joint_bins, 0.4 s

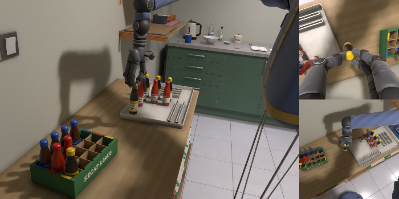R joints 99 46 -113 113 -68 -1 82, 699 -239 235, 3 7 -100, 29 95 8, 13, tips 0 -18 176, 15 18 178, -15 17 178. Torso joints 921. Base. Camera 288 879 663, 26 -88 -39, -95 -31 7

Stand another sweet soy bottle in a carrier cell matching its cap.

125 96 134 123 127 129 145 0 128 128 128 128 128 128 128 128 128 128 128 128 128
